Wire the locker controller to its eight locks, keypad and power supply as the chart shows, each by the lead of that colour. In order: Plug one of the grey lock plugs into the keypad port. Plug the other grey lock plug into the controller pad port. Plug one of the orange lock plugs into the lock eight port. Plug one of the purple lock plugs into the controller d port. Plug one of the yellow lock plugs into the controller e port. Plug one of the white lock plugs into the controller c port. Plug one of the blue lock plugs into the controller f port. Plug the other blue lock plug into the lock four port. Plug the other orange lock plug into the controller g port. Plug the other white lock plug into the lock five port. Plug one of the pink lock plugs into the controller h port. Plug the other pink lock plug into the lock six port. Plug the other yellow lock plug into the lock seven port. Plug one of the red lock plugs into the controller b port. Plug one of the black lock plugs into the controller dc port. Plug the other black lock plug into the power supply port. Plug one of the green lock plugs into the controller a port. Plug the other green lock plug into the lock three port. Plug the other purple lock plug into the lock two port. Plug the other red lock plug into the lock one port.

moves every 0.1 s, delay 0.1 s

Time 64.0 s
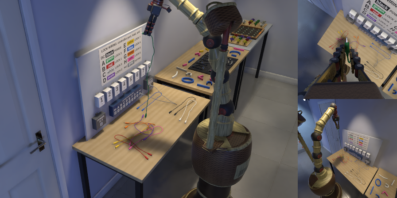C532 R503664696470595497489500599011e601661666

R503515474500498500500
R502516475
R501517477499498500500
R501517477500498499500
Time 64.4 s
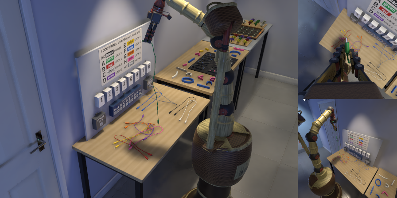C532 R503671685470595497487499599011e610659661

R502516476500498499500
R502516475
R502516475500498500500
R502516475
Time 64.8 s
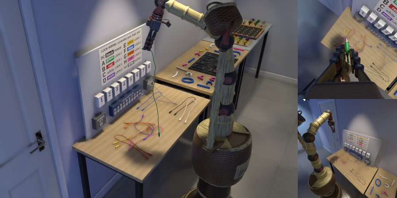C532 R503680673471596497484499599011e615658658

R502516475499498500500
R502516476
R502516476499498500500
R502517476
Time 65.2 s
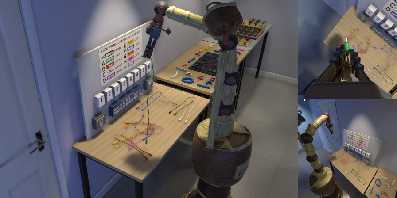C532 R502687664472596495482499598011e619658657

R502517477500498499500
R502517486
R502518495
R504519502
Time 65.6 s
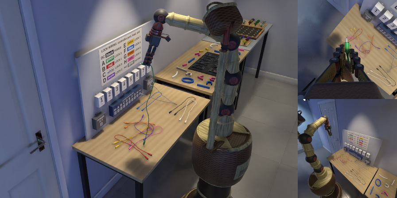C532 R502695658473596495481499598011e622658656

R507520506
R510522510
R513525514
R516529519
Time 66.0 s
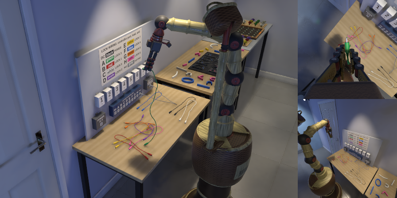C532 R505705662473596495481500598011e627659656

R520532525
R525533533500499500500
R528534539501497499500
R529535543501497499500
